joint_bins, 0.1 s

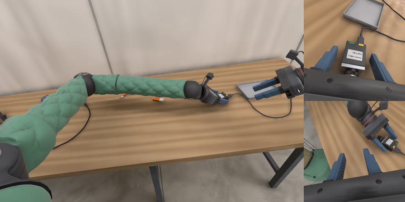R joints 68 35 -56 89 -61 85 -62, 808 -57 181, -32 74 -59, 91 40 1, 40. L joints 70 45 -83 106 32 -42 -127, 899 100 22, 74 -40 -53, -48 -88 0, 72. Torso joints 564. Camera 211 -117 607, 52 55 -65, 65 -75 -11

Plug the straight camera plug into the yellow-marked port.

128 128 128 128 128 128 128 93 130 129 128 130 130 126 128 166 128
